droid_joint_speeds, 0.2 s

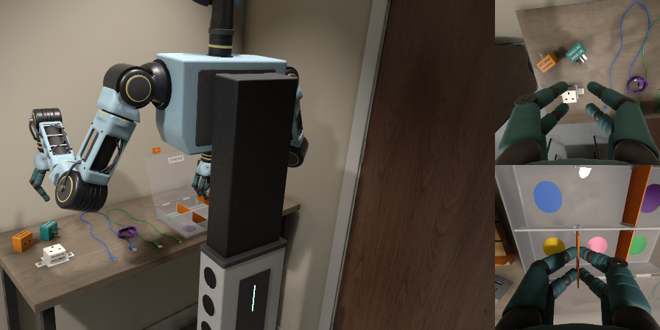R joints 1 31 -29 109 30 -91 -62, 362 -187 827, 1 7 -100, -11 99 7, 0, tips 19 -5 130, 19 7 130, -19 6 131, -19 -5 130. L joints -2 24 8 117 26 -116 94, 376 344 934, 0 0 -100, 0 -100 0, 26, tips 19 21 131, 19 -21 131, -19 -21 131, -19 21 131. Torso joints 809. Base. Camera -855 647 1465, 72 -61 -33, -62 -78 8

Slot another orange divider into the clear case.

[0.00, -0.05, -0.08, -0.24, -0.06, 0.22, -0.06, 1.00, 0.000, -0.013, 0.013, 0.000, 0.016, 0.016, 0.000, 0.016, 0.019, 0.000, -0.018, 0.019, 0.00, 0.00, 0.00, 0.00, 0.00, 0.00, 0.00, 0.76, 0.000, 0.000, 0.000, 0.000, 0.000, 0.000, 0.000, 0.000, 0.000, 0.000, 0.000, 0.000, 0.000, 0.000, 0.000, 0.00]
